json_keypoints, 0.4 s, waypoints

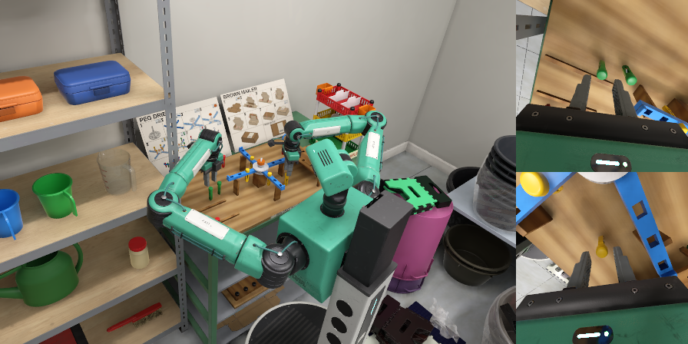R 451 -265 102, 1 0 -100, 83 -55 1, 34. L 597 65 122, 1 -2 -100, 14 -99 2, 33. Base. Camera -418 921 1166, 53 -60 -60, -71 -70 7
{"right": {"points": [449.1, -265.2, 222.1, 428.2, -250.0, 101.8, 473.4, -280.0, 102.4]}, "left": {"points": [595.5, 66.9, 242.5, 600.4, 38.3, 123.0, 593.0, 91.2, 122.0]}, "base": [0.0, 0.0, 0.000]}

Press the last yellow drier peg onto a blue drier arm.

{"right": {"points": [448.8, -265.6, 208.5, 428.1, -250.3, 88.2, 473.3, -280.4, 88.9]}, "left": {"points": [595.5, 67.0, 242.4, 600.4, 38.4, 123.0, 593.0, 91.3, 121.9]}, "base": [0.1, -0.1, 0.000]}
